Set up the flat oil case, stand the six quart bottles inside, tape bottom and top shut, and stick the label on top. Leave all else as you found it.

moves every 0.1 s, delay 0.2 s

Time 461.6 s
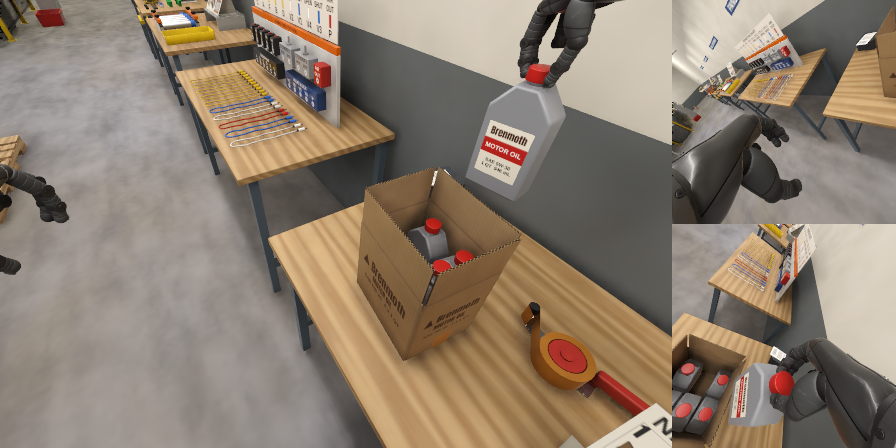C543 R576535372500600499476500597028t515524624i522566626m506567626r490543556l478542551e613521286 L413562313501599514491514401058t515489624i524417626m506416626r490460566l479461559e365553228 E500543

R451502497500491501500
R463507497500494501500e488500509
R477515497500498501500t503544479e496503504
R488521498501503500500e502505501
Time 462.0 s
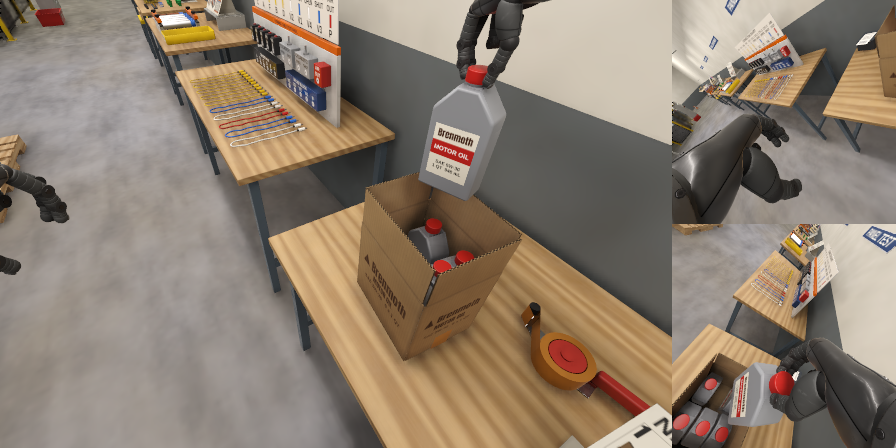C543 R554536372500600499463501593028t515524624i522566626m506567626r490543556l478542551e606520293 L413562313501599514491514401058t515489624i524417626m506416626r490460566l479461559e365553228 E500543

R496527499501508500500e505508500
R499530500500512500500e505508500
R500530501500515500500e503508501
R499526502500518500500e499504502
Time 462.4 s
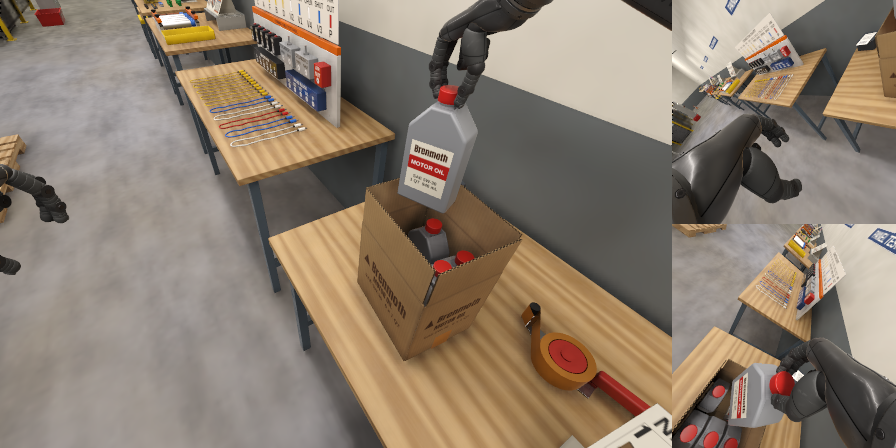C543 R547545372500600500464500593028t513524624i522566626m506568626r490543556l478542551e605522294 L413562313501599514491514401058t515489624i524417626m506416626r490460566l479461559e365554228 E500543

R498520504500520500500e494500504
R498515505500520500500e490496506
R498508505500518500500
R498506504500515499500
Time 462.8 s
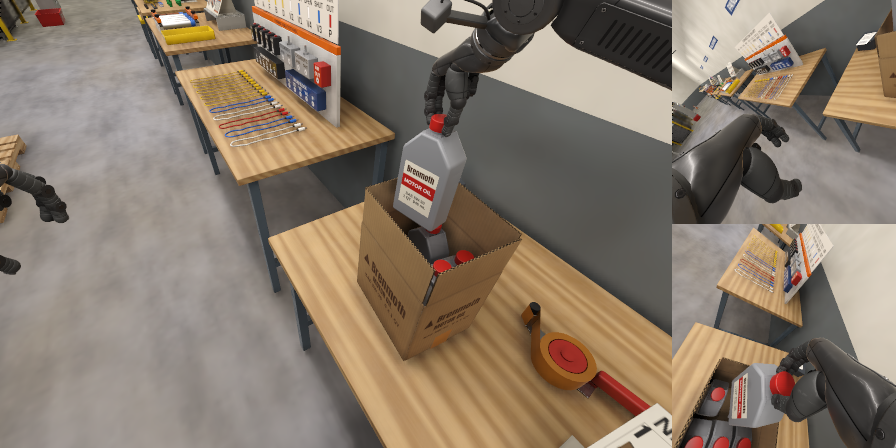C543 R546557374499600499486501599028t512524624i522566626m506568626r490543556l478542551e605524295 L413562313501599514491514401058t515489624i524417626m506416626r490460566l479461559e365553228 E500543

R499503503500510500500
R499501502500506500500t507544480i498476491m499477489
R501498500500503500500
R501497499
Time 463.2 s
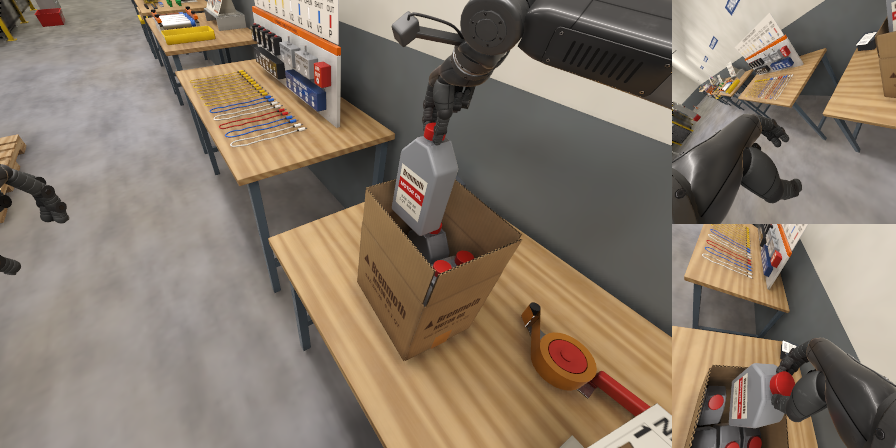C543 R545561376500600499506501600028t512524624i522566626m506568626r490543556l478542551e602523297 L413562313501599514491514401058t515489624i524417626m506416626r490460566l479461559e365554228 E500543

Rm502476488
hold
hold
hold
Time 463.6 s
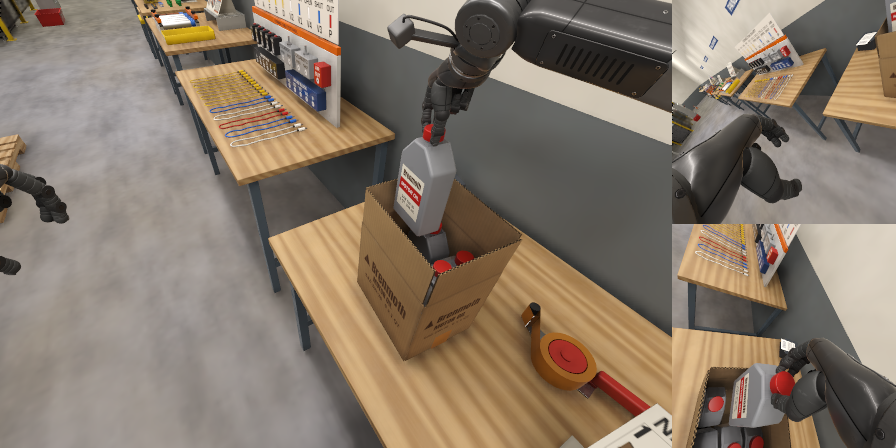C543 R545562376500600499509501600027t513525624i523566626m504568626r490543556l478542551e601523297 L413562313501599514491514401058t515489624i524417626m506416626r490460566l479461559e365554228 E500543

hold
R503496498
R503496497
hold
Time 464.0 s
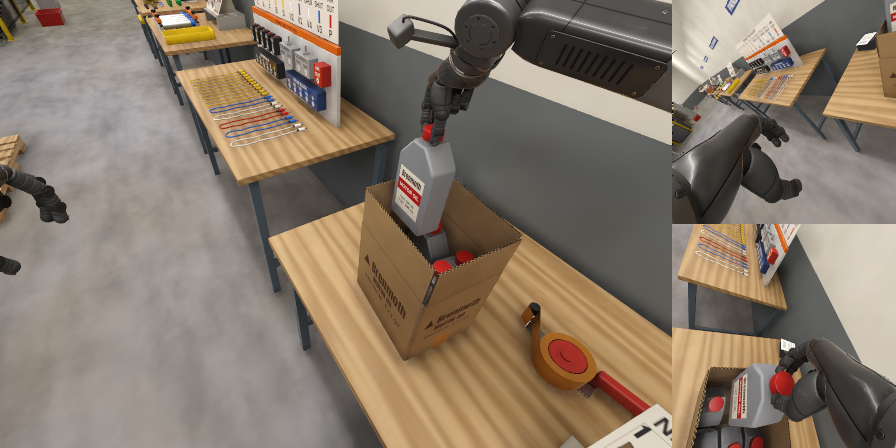C543 R545562376500600499509501600027t513524624i524566626m506568626r490543556l478542551e601523297 L413562313501599514491514401058t515489624i524417626m506416626r490460566l479461559e365554228 E500543

hold
hold
R501498499501501500500t507544479i496476490m499477488
R501501499501503500500
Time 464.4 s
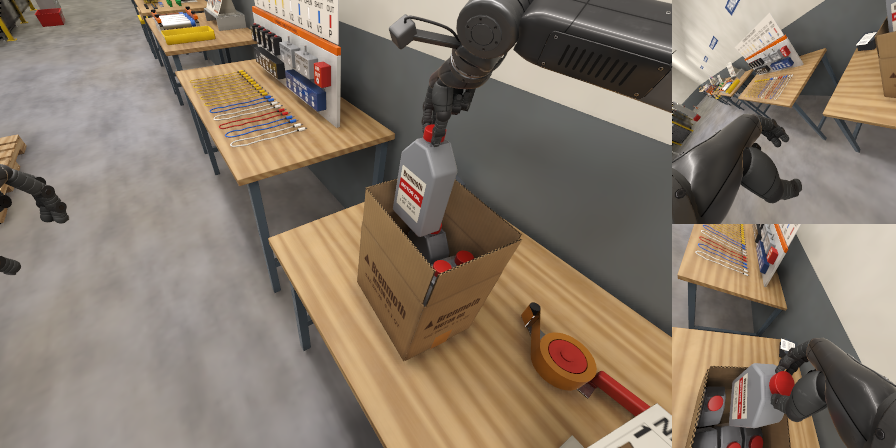C543 R546562376500600499509501600027t513524624i524566626m506568626r490543556l478542551e601523297 L413562313501599514491514401058t515489624i524417626m506416626r490460566l479461559e365554228 E500543

R501508498501504500500
R501514498500504500500
R501519498500503500500
R501521499
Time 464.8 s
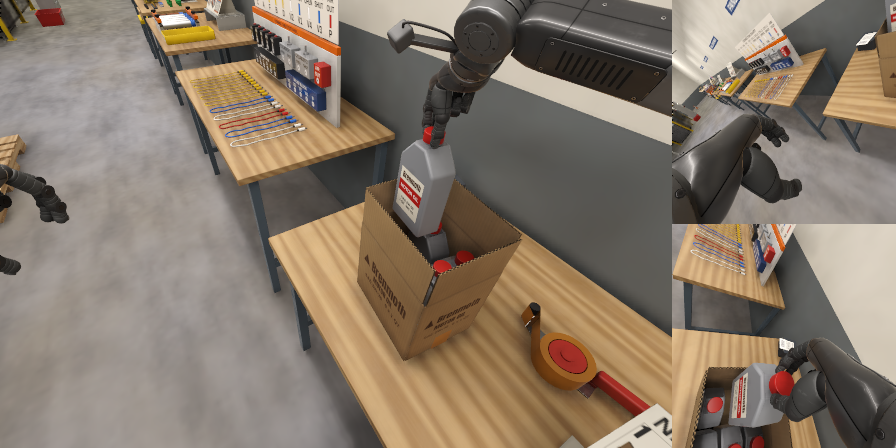C543 R546563376500600500512500599027t514524624i524566626m507568626r490543556l478542551e601524297 L413562313501599514491514401058t515489624i524417626m506416626r490460566l479461559e365554228 E500543

R501521498
R501518498
R501515498e501505501
R500516498e500506502
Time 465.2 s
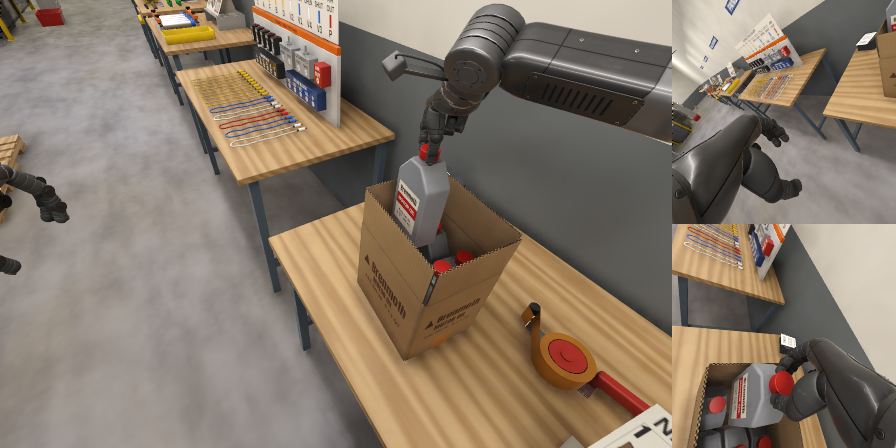C543 R546572376500600500515500599027t514524624i524566626m507568626r490543556l478542551e602528298 L413562313501599514491514401058t515489624i524417626m506416626r490460566l479461559e365554228 E500543

R501523498e501509502
R501533499e501513503
R501544499e501519504
R501551499t507544479e500522505
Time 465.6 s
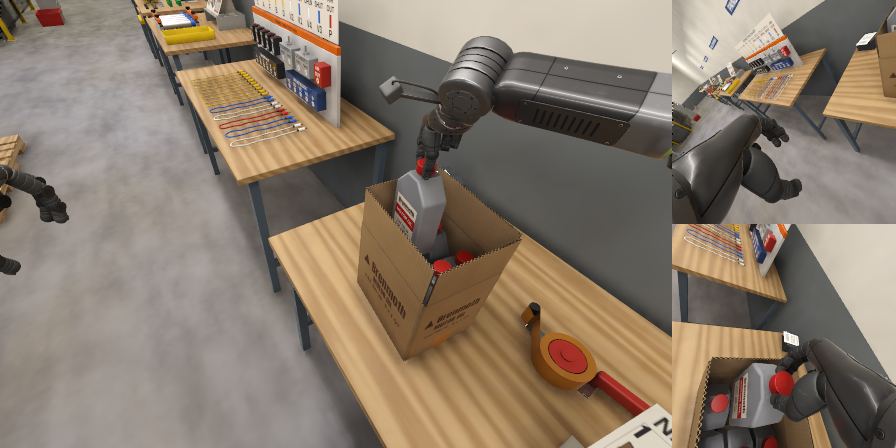C543 R546580376500600500515500599027t514524624i524566626m507568626r490543556l478542551e603531299 L413562313501599514491514401058t515489624i524417626m506416626r490460566l479461559e365554228 E500543

R501555498e500525505
R501554498501501500500e497525506
R500551498e497525505
R500545499e494524506
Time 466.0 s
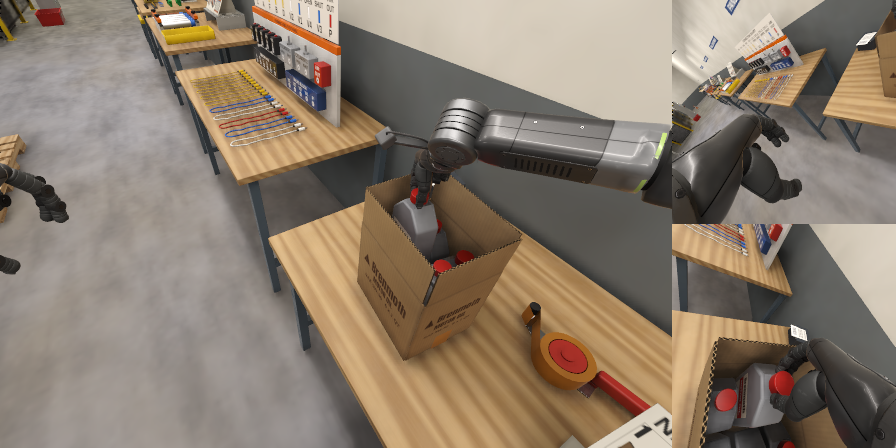C543 R546600376500600500515500599027t515524624i524566626m507567626r490543556l478542551e603539301 L413562313501599514491514401058t515489624i524417626m506416626r490460566l479461559e365553228 E500543

R500534499e495518504
R501524499e496514503
R501513498e497508502
R501506499e497504502
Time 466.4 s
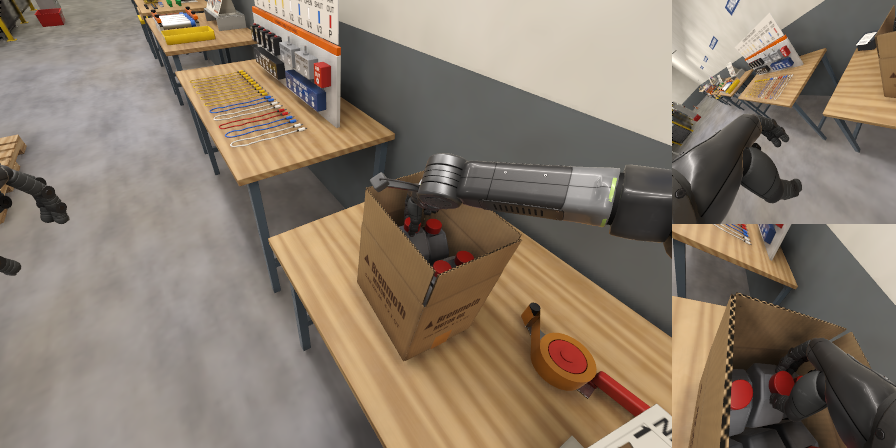C543 R546619376500600501515499599027t515524624i524566626m507567626r490543556l478542551e601548302 L413563312501599514491514401058t515489624i524417626m506416626r490460566l479461559e365554228 E500543

hold
hold
R500498498
hold
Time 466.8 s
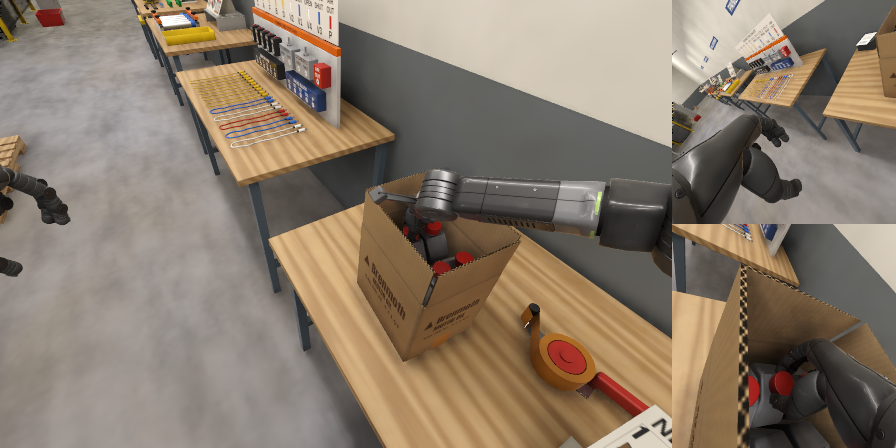C543 R546625376500600501515499599027t515524624i524566625m507567626r490543556l478542551e601552303 L413563313501599514491514401058t515489624i524417626m506416626r490460566l479461559e365554227 E500543

hold
R501500499t503524492i498488496m499488495
Rt501500500i500500501m500499500
Rt500499500i500501500m500501500
Rt500499500i500502500m501502500
R500500499t501500500i500503500m500502500
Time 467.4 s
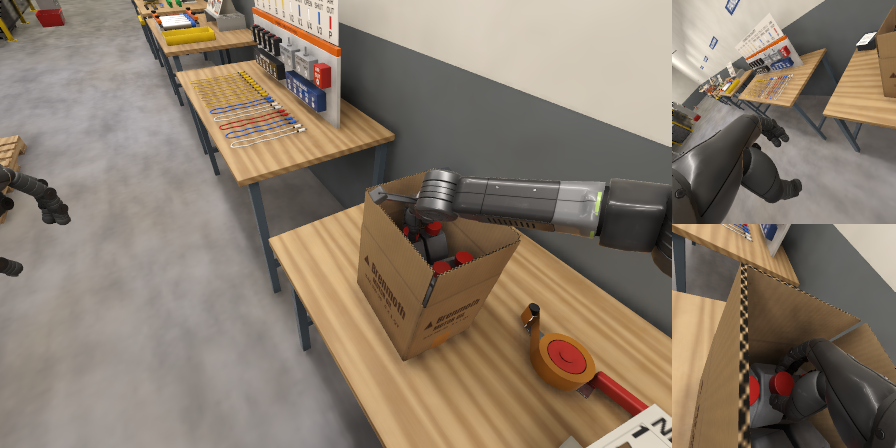C543 R546625377500600501515499599029t515522624i524566626m506567626r490543556l478542551e601552303 L413563313501599514491514401058t515489624i524417626m506416626r490460566l479461559e365554228 E500543

Rt501499500i500503500m500503500
Rt501495500i500508500m500508500r500498503l500499503
Rt500494500i500509500m500508500r500497504
Rt500496500m500505500r500498506l501498506
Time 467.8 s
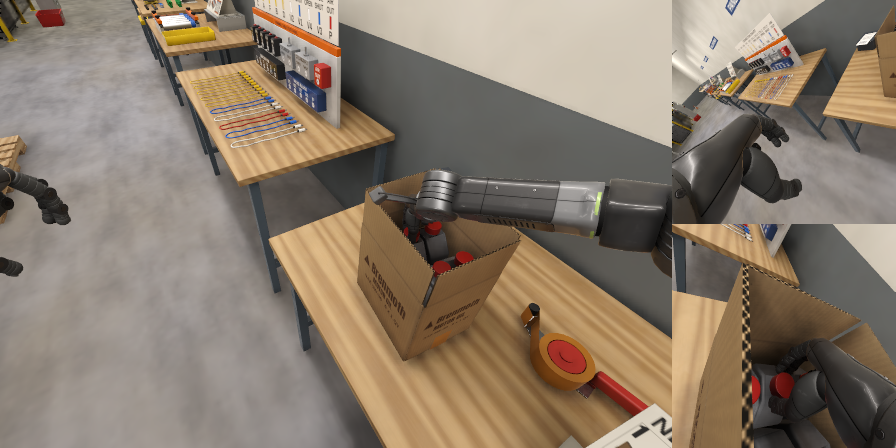C543 R546625376500600501515499599035t515520625i524569626m507570626r490543556l478542551e601552303 L413563313501599514491514401058t515489624i524417626m506416626r490460566l479461559e365554228 E500543

Rt499500500i499503500
Rl500500503
Rt500501500r500500502l500500502
Rr500500502
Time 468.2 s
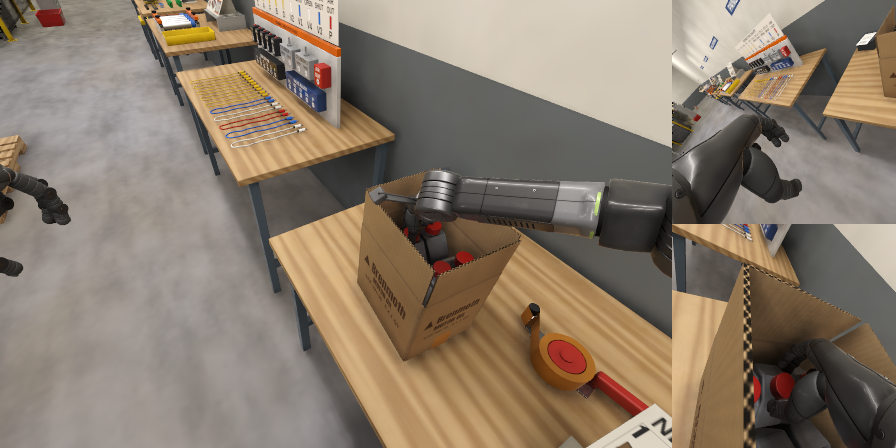C543 R546625376500600501515499599048t515515625i524577626m507578626r490540562l479539556e601552303 L413563313501599514491514401058t515489624i524417626m506416626r490460566l479461559e365554228 E500543

Rr500500502
Rr500500502l501500501
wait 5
R502500500
hold
hold
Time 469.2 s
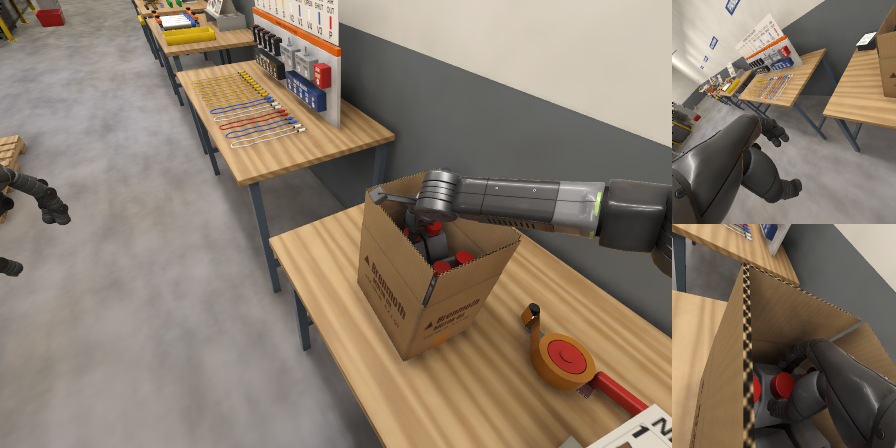C543 R546625376500600501515499599047t515516625i523578626m507578626r490540566l479539559e601552303 L413563313501599514491514401058t515489624i524417626m506416626r490460566l479461559e365554228 E500543

hold
R501493499t500503500i500496500m500496500 L505500501500503500500t500502500i500498500m500498500
R501486499t500505500i500494500m500494500 L509501504500506500500t500508500i500492500m500493500
R501473499t500505500i500494500m500494500 L517503509499512500500t500513500i500487500m500487500
R501462499t500505500i500494500m500494500 L522504513498517501500t500516500i500484500m500484500
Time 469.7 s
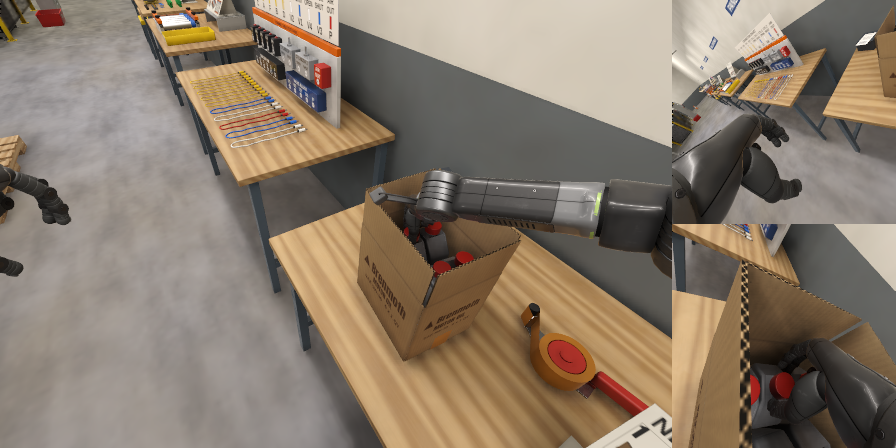C543 R546625376500600501515499599045t515516625i523577626m507577626r490540566l479539559e601552303 L413563313501599514490514401059t515490624i524416626m506416625r490460566l479461559e365554228 E500543

R501449499t500505500i500493500m500494500e505473495 L527506515498520501500t501516499i500486499m500484500
R501443498t500505500i500493500m500494500e505471494 L529506516498521501500i500492498
R502439497t500505500i500493500m500494500e504470493 L530506516499522500500
R501439496500499500500t500505500i500493500m500494500e503472493 L530505516499522500500t500501500
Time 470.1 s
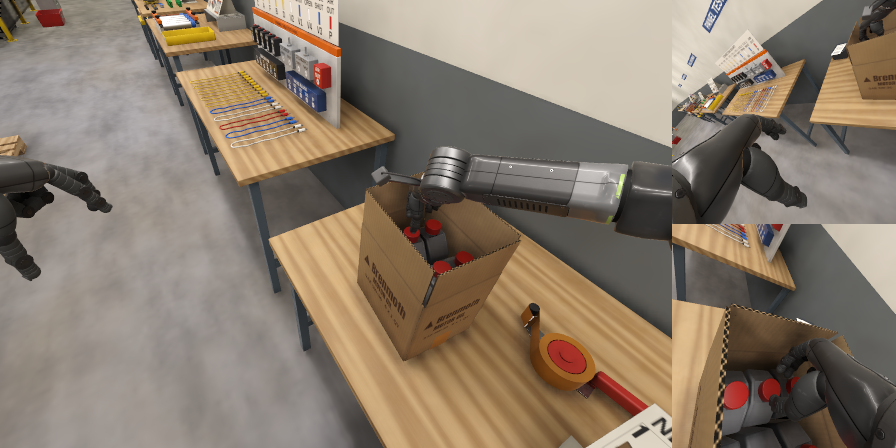C543 R546612376500600501515499599031t515523625i523568626m507569626r490540566l479539559e603545302 L420565317503599511471511405096t515508624i524398625m506398626r490460566l479461559e365550234 E500543

R502445496500497500500t500505500i500493500m500494500 L530507515499522501500
R501453496501495500500t500505499i500495499m500494499 L530506514499521501500
R502468495503490500500t500505499 L530506513499521501500
R501482493504486500500t500505500 L530506513499521501500
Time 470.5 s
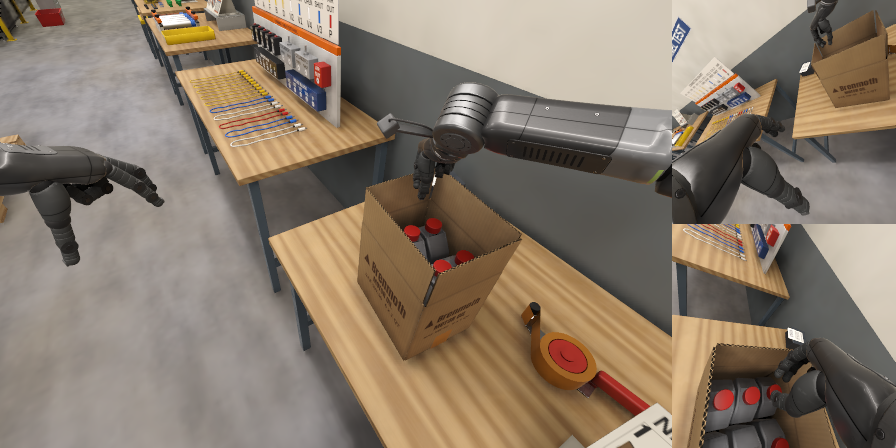C543 R546589375500600501514499599016t515529625i524559626m507561626r490540566l479539559e604534299 L431567323505600508445509417096t515512623i524395624m506393626r490460566l479461559e366545245 E500543

R501492491505482500500 L530506512499521501500
R500495491506481500500t499504500 L530505511499520501500e512487532
R501497491506480501500t500503499i500499500m499498500 L530505511499520502500
R501498491506480501500t501510497i499495499m499494498r500500498l500500499e517505486 L530505510500520502500
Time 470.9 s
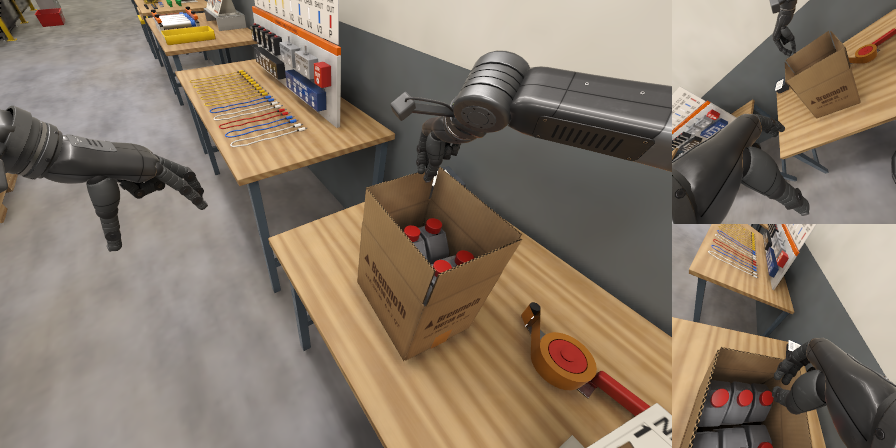C543 R546580373500600506498494600007t516534624i523557625m507557625r490540566l479539559e609532295 L442570329505600504424507436096t515512623i524394624m506393626r490460566l479461559e369541257 E500543

R501498491506480502500t500502500i500499500m500499500r500500501l500499500 L530506510500521501500
R500497492506480502500t500507498i500498499m500498499r500500499l500500499 L530505509500520501500
R500498492505480503500t499496502i501503501m500503502r500500501l500500501 L530506509499520502500
R500497492505480503500m500502501 L530506508499520502500
